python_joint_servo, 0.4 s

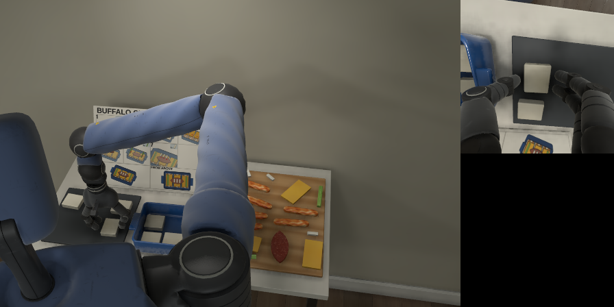R joints 83 21 -108 93 -70 -8 95, 739 -34 47, -1 0 -100, 40 92 -1, 65, tips 0 -44 177, 15 43 178, -15 43 178. Torso joints 878. Camera -334 -163 1332, 69 -19 -70, -28 -96 -2
arm.servo_j([1.451, 0.373, -1.884, 1.622, -1.225, -0.131, 1.652])
arm.gripper.move(0.065)
arm.move_thumb(0.000, -0.044, 0.177)
arm.move_index(0.015, 0.043, 0.178)
arm.move_middle(-0.015, 0.043, 0.178)
torso.move(0.878)

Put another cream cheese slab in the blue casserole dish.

arm.servo_j([1.436, 0.371, -1.888, 1.613, -1.213, -0.145, 1.645])
arm.gripper.move(0.049)
arm.move_thumb(0.000, -0.036, 0.177)
arm.move_index(0.015, 0.035, 0.178)
arm.move_middle(-0.015, 0.034, 0.178)
